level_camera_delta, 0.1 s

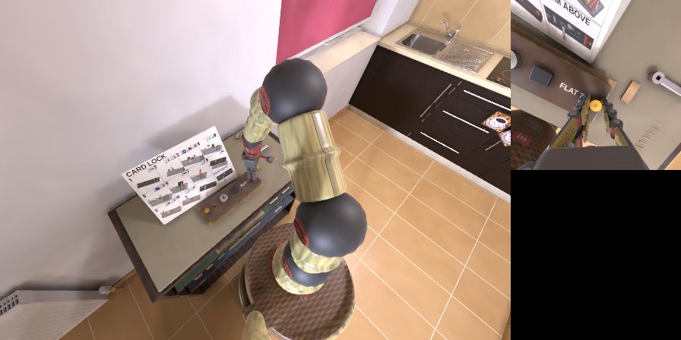R -9 831 503, 0 100 0, 29 0 96, 22. Base. Camera 905, 0 84 54, 100 0 0

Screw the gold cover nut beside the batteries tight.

R500500499500560500493
